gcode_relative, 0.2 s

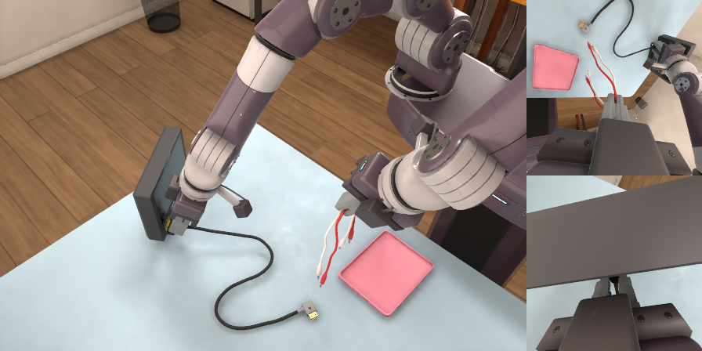R 576 -272 58, 29 -27 -92, -70 -71 -1, 19. L 401 -26 239, 1 -57 -82, 40 -75 53, 3. Base. Camera 741 242 762, -38 -55 -74, -81 58 -1

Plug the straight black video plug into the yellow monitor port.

T1 G91 G1 X3.1 Y-3.5 Z-0.1 A-0.3 B-0.2 C0.0 S0.0
T2 G91 G1 X0.0 Y0.3 Z0.0 A0.0 B0.0 C0.0 S0.0
